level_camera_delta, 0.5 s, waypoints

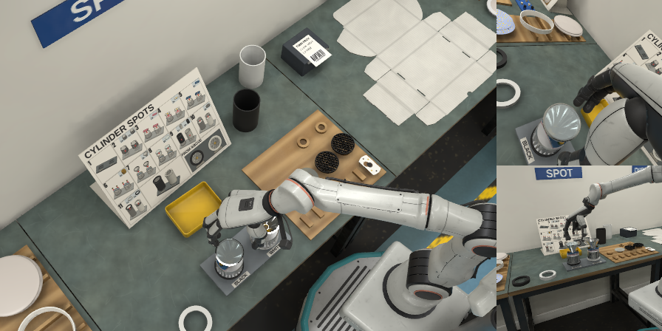R 27 1398 476, -3 99 -14, -99 0 17, 84, tips 21 14 177, 34 119 178, 9 119 178, -14 57 94, -30 56 84. Base. Camera 1566, 4 89 45, 100 -4 0

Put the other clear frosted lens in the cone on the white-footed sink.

R620504638508534497501t500500500i500500500m500500500l500499501 B500500500
